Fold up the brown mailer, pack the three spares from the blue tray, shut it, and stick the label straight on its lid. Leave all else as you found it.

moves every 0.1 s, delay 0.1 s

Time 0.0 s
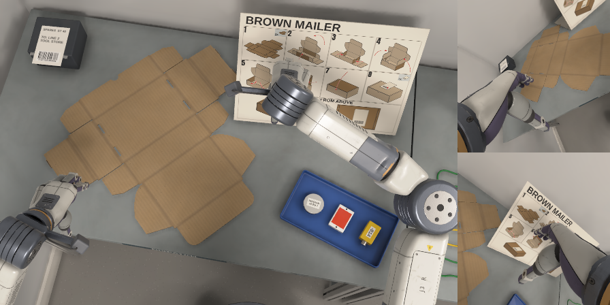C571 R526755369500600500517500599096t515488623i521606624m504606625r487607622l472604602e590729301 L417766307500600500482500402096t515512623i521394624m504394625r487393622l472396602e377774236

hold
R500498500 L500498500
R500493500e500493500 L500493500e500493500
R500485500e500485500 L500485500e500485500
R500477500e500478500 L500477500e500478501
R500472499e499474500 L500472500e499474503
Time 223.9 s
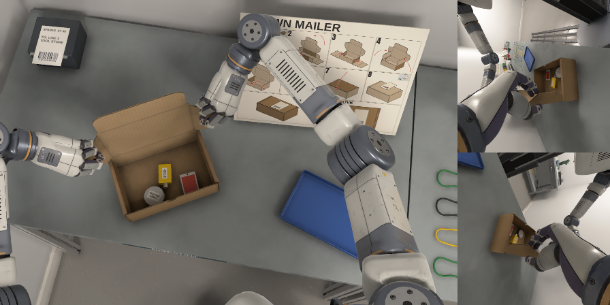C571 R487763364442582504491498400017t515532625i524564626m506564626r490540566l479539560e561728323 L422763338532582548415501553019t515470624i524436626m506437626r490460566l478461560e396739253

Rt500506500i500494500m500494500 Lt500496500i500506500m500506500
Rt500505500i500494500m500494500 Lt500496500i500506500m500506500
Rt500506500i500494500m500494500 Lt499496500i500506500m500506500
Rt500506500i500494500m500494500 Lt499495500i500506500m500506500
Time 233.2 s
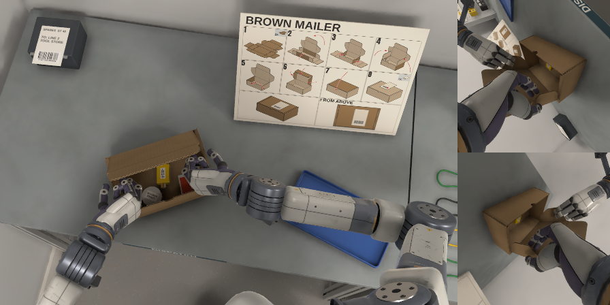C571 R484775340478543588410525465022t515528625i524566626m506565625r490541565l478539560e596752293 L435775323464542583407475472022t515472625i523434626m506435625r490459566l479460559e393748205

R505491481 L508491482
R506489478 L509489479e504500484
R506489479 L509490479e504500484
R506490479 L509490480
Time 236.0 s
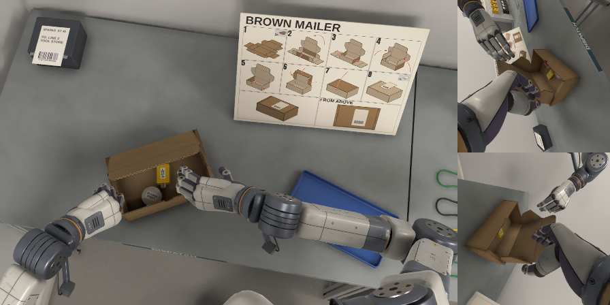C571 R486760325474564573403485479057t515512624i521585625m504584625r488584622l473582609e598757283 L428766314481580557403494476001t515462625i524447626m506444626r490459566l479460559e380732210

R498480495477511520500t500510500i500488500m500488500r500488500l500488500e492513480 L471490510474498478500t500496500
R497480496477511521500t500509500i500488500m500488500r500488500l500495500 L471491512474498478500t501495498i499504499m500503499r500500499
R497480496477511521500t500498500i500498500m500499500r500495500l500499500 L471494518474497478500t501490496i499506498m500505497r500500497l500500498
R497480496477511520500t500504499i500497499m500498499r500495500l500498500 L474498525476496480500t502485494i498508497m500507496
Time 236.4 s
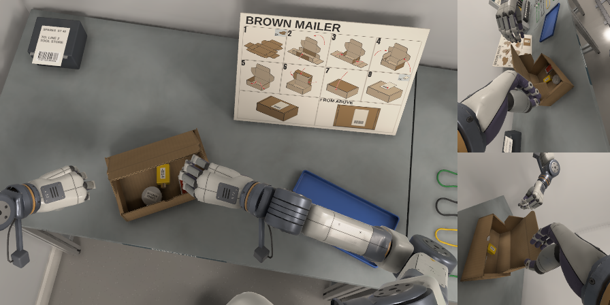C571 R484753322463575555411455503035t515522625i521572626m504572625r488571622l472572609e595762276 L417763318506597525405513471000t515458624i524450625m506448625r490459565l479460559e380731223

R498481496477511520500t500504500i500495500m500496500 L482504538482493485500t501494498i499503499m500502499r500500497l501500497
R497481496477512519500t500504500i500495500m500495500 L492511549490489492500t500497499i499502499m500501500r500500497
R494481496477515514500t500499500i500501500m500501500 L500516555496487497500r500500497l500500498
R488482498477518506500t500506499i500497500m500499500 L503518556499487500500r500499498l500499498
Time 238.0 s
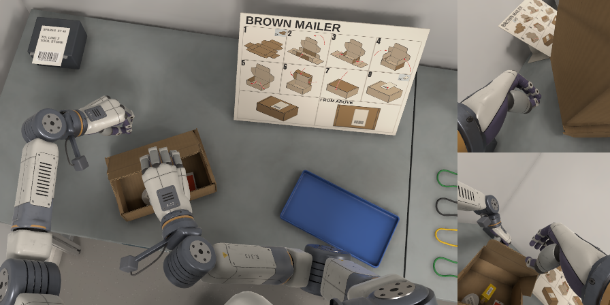C571 R462741322479576562475435572026t515526624i521568625m504568625r488568622l472570609e548768276 L435786362518598512419521445000t515458624i524450625m507448625r490458560l479459555e407740266

hold
hold
R497512506501500501500 L508513491
R495523513502500501500 L515524483
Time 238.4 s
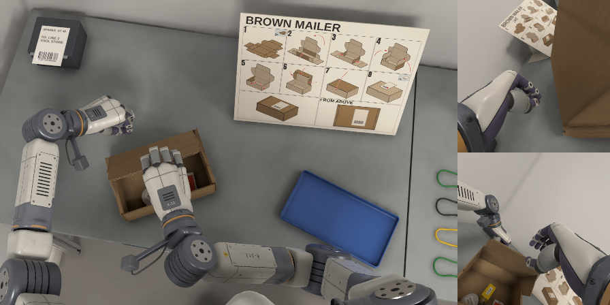C571 R462742323478575562476434571026t515526624i521568625m504568625r488568622l472570609e549768276 L436787362518598512419521445000t515458624i524450625m507448625r490458560l479459555e407740265

R495528516 L515523481
R496522514 L508511487
R498513508 L503504493
R499505503
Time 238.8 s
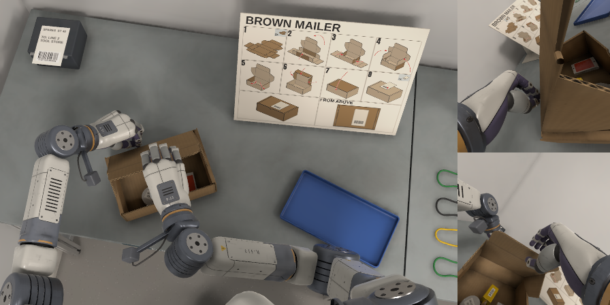C571 R460751328478575563476433571026t515526624i521568625m504568625r488568622l472570609e552768276 L440794356518598512419521445000t515458624i524450625m507448625r490458560l479459555e407745259

hold
hold
R500500500t500503500i500496500m500496500r500495500l500495500
hold
Rt500503500i500496500m500496500r500494500l500495500
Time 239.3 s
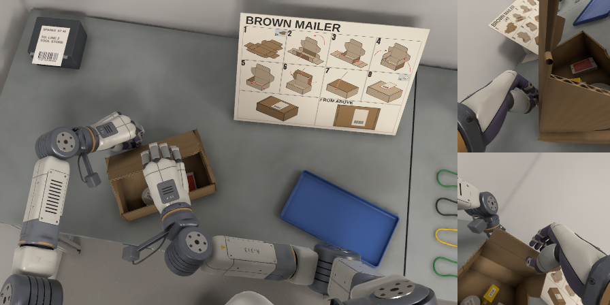C571 R460751328478575563476433571021t515528624i521565625m504565625r488564622l472566609e552769276 L441794356518598512419521445000t515458624i524450625m507448625r490458560l479459555e407745259

Rt500503500i500496500m500496500r500494500l500495500
Ri500496500m500496500r500494500l500495500
Rt500503500i500496500m500495500r500494500l500495500
Rt500503500i500495500m500495500r500494500l500495500
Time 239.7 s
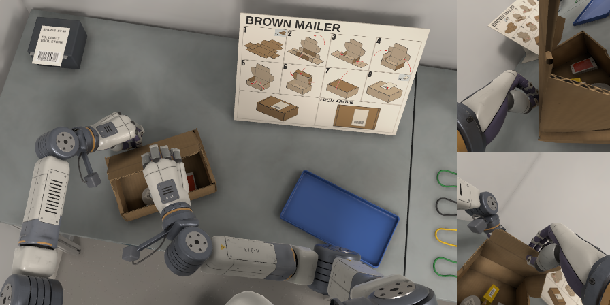C571 R460751328478575563476433571012t515532624i521559625m504559625r488556622l472559609e552769276 L440794356518598512419521445000t515458624i524450625m507448625r490458560l479459555e407745259

Rt500503500i500495500m500495500r500494500l500495500
Rt500503500i500495500m500495500l501495500
Rt500503500i500495500m500495500
Rt500504500i500495500m500495500
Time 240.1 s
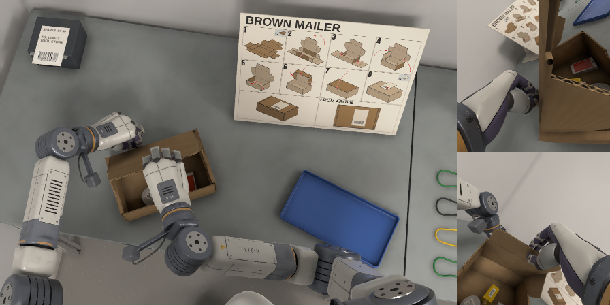C571 R460751328478575563476433570004t515535624i521554626m504553625r488552622l473554609e552768276 L440794356518598512419521445000t515458624i524450625m507448625r490458560l479459555e407745259

Rl500499500
Rm500500499r500498499l500496500
Rt500507498i500497498m501499499
Rt501513495i499494497m501497498r500497499
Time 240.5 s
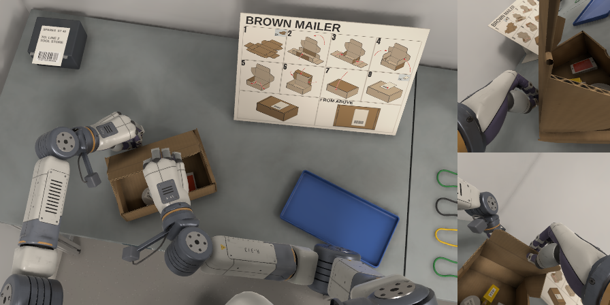C571 R460751328478575563476433570001t515536624i521551625m504552625r487551622l472551610e552768276 L441794356518598512419521445000t515458624i524450625m507448625r490458560l479459555e407745259

Rt501514495
Rt501514495i499494498m500496499
Rr501497499
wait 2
R501503497507501503500
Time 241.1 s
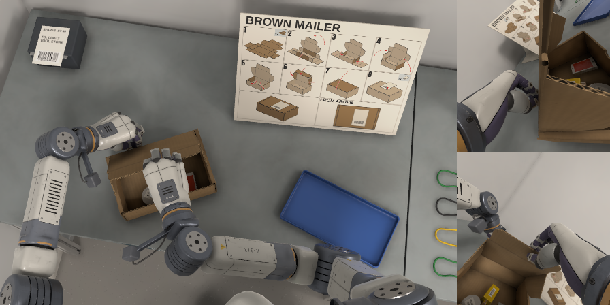C571 R460751328478575563475433570000t515537624i520550625m504550625r488550622l472551610e552768276 L440794356518598512419521445000t515458624i524450625m507448625r490458560l479459555e407745259

R502506494514501505500e517502498
R503509492517500506500
R503509493518500507500
R502510494518500507500 L500500500
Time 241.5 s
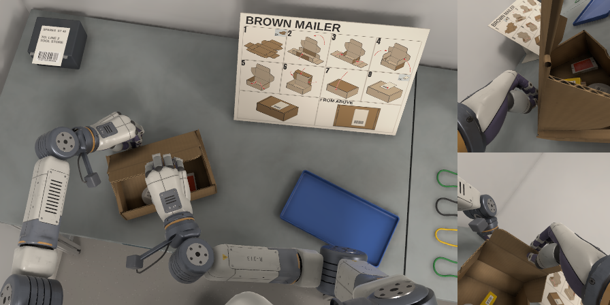C571 R461753327474561575480421558000t515537624i520550625m504550625r488550622l472551610e559769275 L440794356518598512419521445000t515458624i524450625m507448625r490458560l479459555e407745259

R502511495518500507500
R502512495517500507500
R502513496517500507500m500497498r500498499l502496498
R501514498518500507500
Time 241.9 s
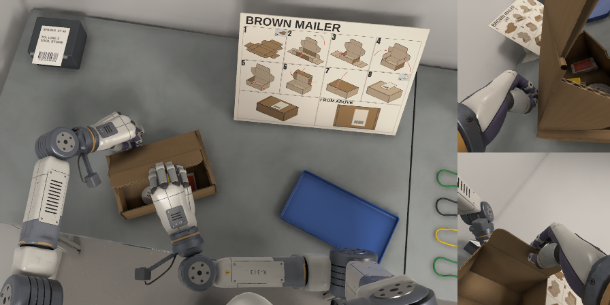C571 R461755324469536588488407534000t515537624i520550625m504550625r488551622l472553610e563769275 L440794356518598512419521445000t515458624i524449625m507448625r490458560l479459555e407745259

R501515500518501507500
R501516501517501507500
R500516502515500506500
R500518503512500505500
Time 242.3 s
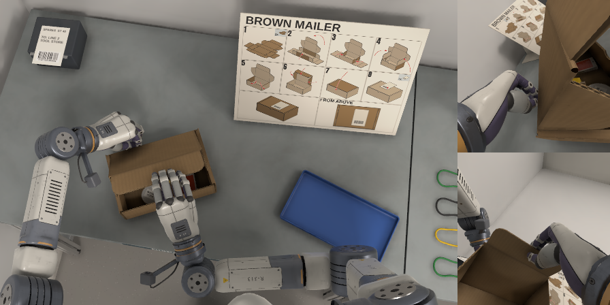C571 R462759322467511594496401510000t515538624i520551625m504551625r487551622l472554610e562768277 L440794356518598512419521445000t515458624i523449625m507448625r490458560l479459555e407745259

R500520504508500504500 Lt501494499i499504499m499502499
R499521506 Lt501489497i499506498m499505498l500500499
R498519507t502512496r501496498l501498499 Lt502486495i498507497m499506497r499499498l500500498
R498512506 Lr499500497
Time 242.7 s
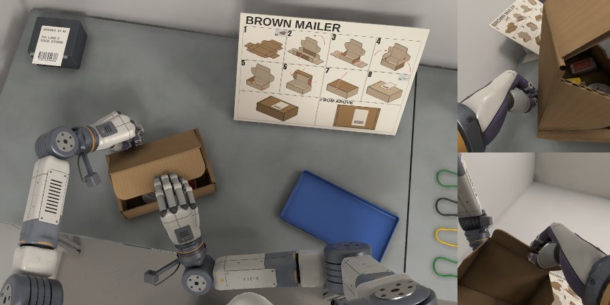C571 R462765322467503594499400503000t515538623i520551625m504551625r487551622l473550609e559768277 L440794356518598512419521445000t515456624i523450626m506449625r490458560l478459555e407745259

R499506504 Lr500499497l500499498
Ri500494498r500498499l499501501 Li499507497m500506497l500499498
Lr500499498
hold
R499504503t501507498i500497499m500498499r500499500 Lt501491497i498505498m500504498r500499498l500499498
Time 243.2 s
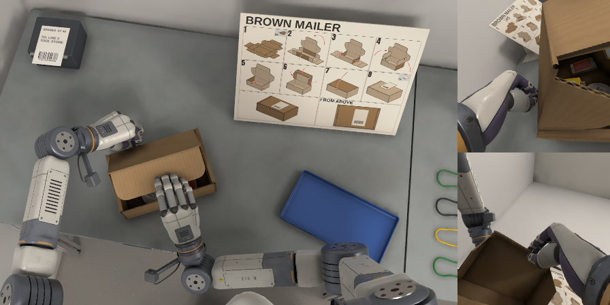C571 R462767323467503594499400503000t515537624i520551625m504551625r487551622l472551609e559768277 L440794356518598512419521445000t515455624i524450625m506449625r490457556l478458551e407745259

R498506503498501499500t499500500i499500500m500499500r501500500 Lt500498499i499502499m500501499r500499499l500500499
R498508502497501499500t500498500i500502500m500502500r500502500l501502499 Lt501499499i500502500m499500500r500500501l501501501
R498509502496501499500t500496500i500506501m500504500r500504500l500505500 Lr500501503l501501503
R498509502496501499500t501491500i500513500m500507499r500510499l500513500 Lr500502504l501501503
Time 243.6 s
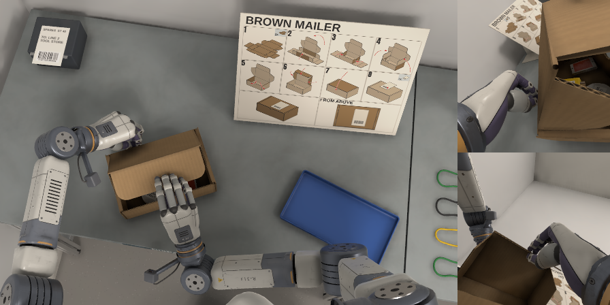C571 R462769323468505594498400505006t515534624i520555626m504555625r487554622l473553609e558769276 L440794356518598512419521445000t515457624i524449626m506448625r490457557l478459552e407745259

R498509502495501498500t501490500i500512499m500511500r500511499
R498509503491501497500t500497500i501512498m501512500r500511499l500507500 Lm500501499l500501502
R498510505487501496500i501504499m501508499r500506500l500506500 Lr500500501
R498510506484500495500m501503499e506502497 Lm500501499
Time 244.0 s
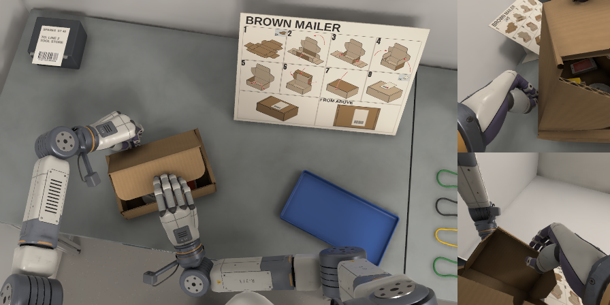C571 R461772323469514594496401513027t515527624i521569625m504569625r487566621l473564609e558770274 L440794356518598512419521445000t515458624i524450626m506449625r490459560l478460554e407745259

R498509507481500494500 Lm501502500
R498508508480500493500i500497500m500498500 Ll501500500
R497508508479500492500i500496500m500496500r500499500
R498507507483500494500i500494500m500496501
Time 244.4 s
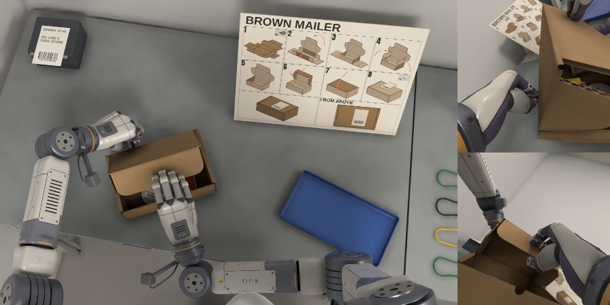C571 R460776325471542586487409540026t515528624i521570625m504569624r488567621l473568609e561770272 L440793356518598512419521445000t515458624i524450626m507449625r490459560l479460555e407745259

R499504505490500497500i500494500m500496501
Ri500496500
hold
R500502502
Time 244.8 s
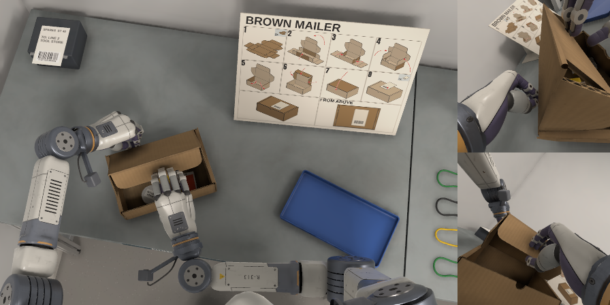C571 R460777326472549582485413547021t515528624i521564625m505566625r488566621l473568609e561771271 L440794356518598512419521445000t515458624i524450626m507449625r490459560l479460555e407745259

Rm499500500
R501501500t500494500i500507500m499506500r500506500l500506500
R504496490498500499500t500483500i500519500m499516500r500515500l500515500
R508488479496500498500i500523500m500517500r500515500
R510476471489500496500i500519499m500518499r500510500e508504483
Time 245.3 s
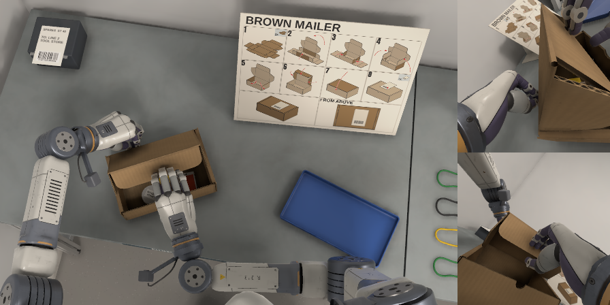C571 R462775322473552581484414549049t515515624i521580625m503579625r488579621l473580609e563771269 L440794356518598512419521445000t515458624i524450626m507449625r490459560l479460555e407745259

R510466470482500494500i500505500m500512499l500504500e501504481 L498498500
R507458478475501492500i500497500m500505499l500503500e485504482 L486487507500501500500
R504458490471501490500m500496501e466502487 L471475513
R498464509468500489500i500497500m500493501e451495508 L459469505500501500500
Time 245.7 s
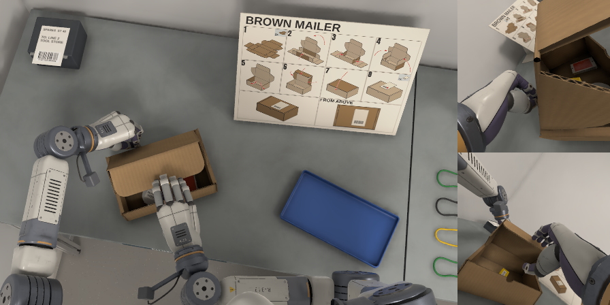C571 R465761312480576561478435573060t515511624i521584625m504588624r487583621l472585609e558773262 L435789358518598512419521446000t515458624i524450626m507449625r490459560l479460555e406742262

R492472524468499489500e445484538 L454472490
R489477532467499489500e445473560 L450474480t500496499i499502499
R488483534467499488500e452464565 L451474479
R488495538467500488500e464460561 L452474479
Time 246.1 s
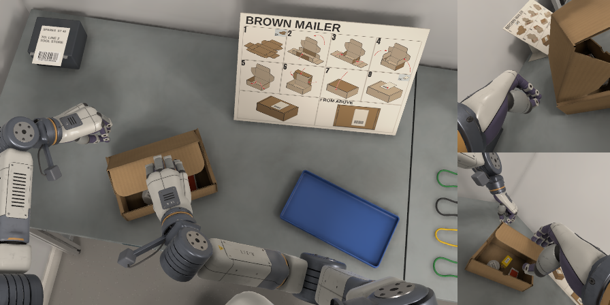C571 R462752322492597521470478593056t515511624i521583625m504583625r487583621l473585609e537764282 L416778352518598512418521446000t515458624i524450625m507449625r490459560l479460555e396737257

R488507539469500489500e476461552 L456476481
R492509527479500494500e488474532 L471484488
R496504511491500498500e496489513 L489494495
hold
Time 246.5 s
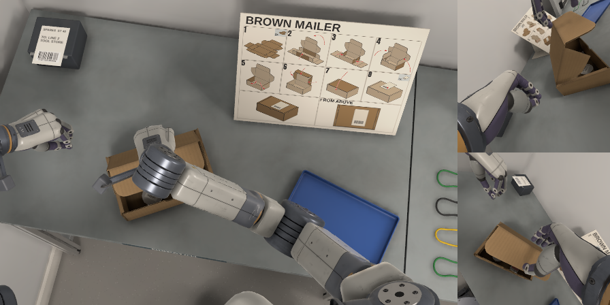C571 R459754332502600491469509595056t515511624i521583625m504583625r487583621l473585609e531752296 L404771348518598511418522446000t515458624i524450625m507449625r490459560l479460555e391733253

hold
hold
R500501500
hold
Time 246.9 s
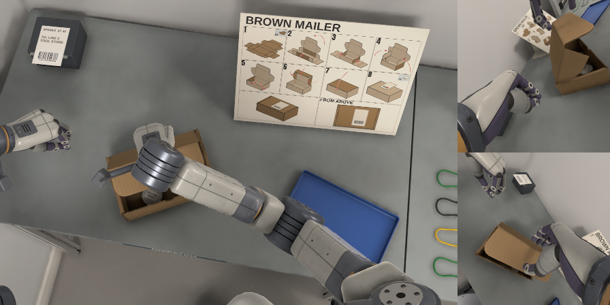C571 R459754332502600491469509595056t515511624i521583625m504583625r487583621l473585609e531753296 L404771347518598511418521446000t515458624i524450625m507449625r490459560l479460555e391733253

R500502500 L500501501
R500501500
hold
Lt501496499m499501499
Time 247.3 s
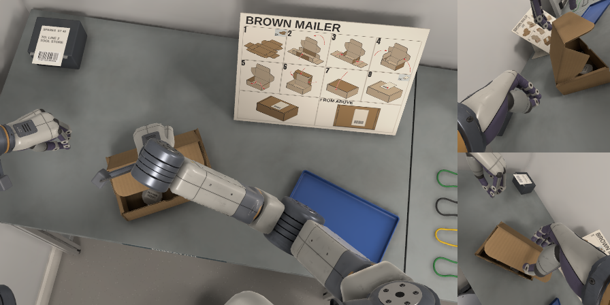C571 R459755332502600492469509595056t515511624i521583625m504583625r487583621l473585609e531753296 L404771347518598511418521446000t515458624i524450625m507449625r490459560l479460555e391733253

hold
hold
R499510502498499499500e505499504 Lt501497499
R499520504496499499500e510498508
